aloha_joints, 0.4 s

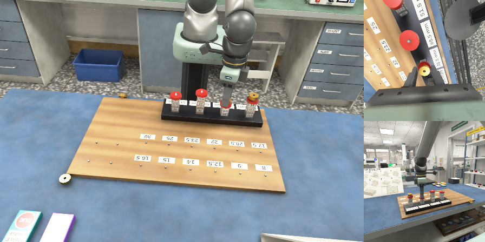R joints -11 28 0 113 0 39 -63, 501 90 95, 0 0 -100, -96 27 0, 35. Torso joints 505. Base. Camera 1186 -27 579, -76 -2 -65, -6 100 5
[-0.186, 0.489, 0.008, 1.966, -0.003, 0.686, -1.100, 0.32, 0.505, 0.000, 0.000, 0.000]

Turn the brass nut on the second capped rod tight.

[-0.036, 0.497, 0.194, 1.964, -0.144, 0.694, -1.701, 0.32, 0.505, 0.000, 0.000, 0.000]
